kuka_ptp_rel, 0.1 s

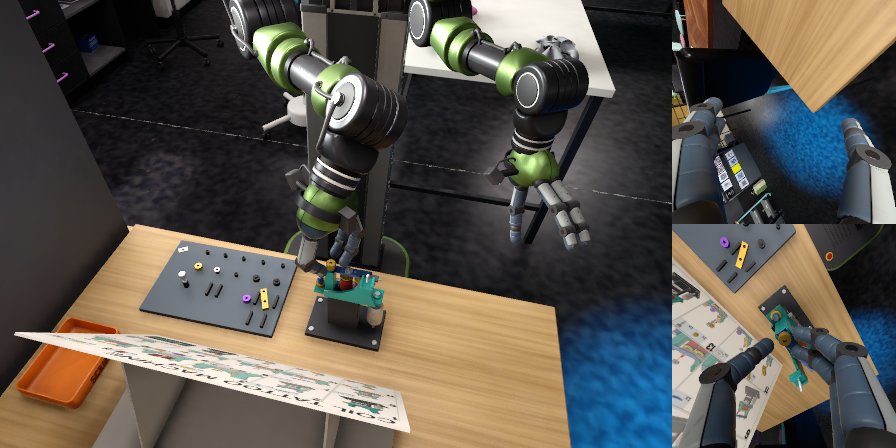R joints -39 24 76 -35 -88 -109, 545 79 1024, -4 3 -100, -83 56 6, 20, tips 0 -20 146, 12 18 147, -12 15 147. L joints 29 -17 118 0 -97 0, 413 402 1009, 61 33 -72, -63 -34 -70, 126, tips 0 75 145, 12 -74 147, -12 -74 147. Torso joints 816. Base. Camera 952 166 1533, -68 -13 -72, -20 98 1

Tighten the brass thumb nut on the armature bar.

R: GRIP(21.0)
R: SET_thumb({thumb_x 0.0, thumb_y 2.9, thumb_z -0.6})
R: SET_index({index_x 0.0, index_y -2.2, index_z -0.8})
L: PTP_REL {A1 -0.05, A2 0.00, A3 0.00, A4 -0.01, A5 0.00, A6 0.04}
